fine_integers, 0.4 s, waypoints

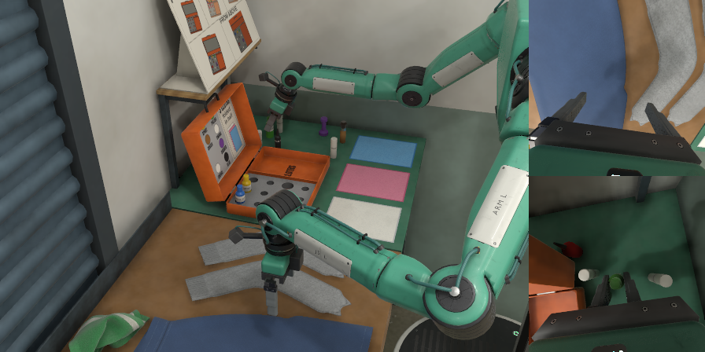R 801 -349 68, 42 0 -91, 1 -100 0, 25. L 523 419 115, 0 0 -100, 0 -100 0, 110. Base. Camera 251 1264 999, 28 -78 -55, -95 -32 -3
80094,-34911,6819,30678,96,6678,2497,52252,41900,11469,31398,3,-38,11000,0,0,0

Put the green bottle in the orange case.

78710,-33358,12854,30682,96,6673,2024,52237,41899,11476,31397,3,-35,11000,9,20,4
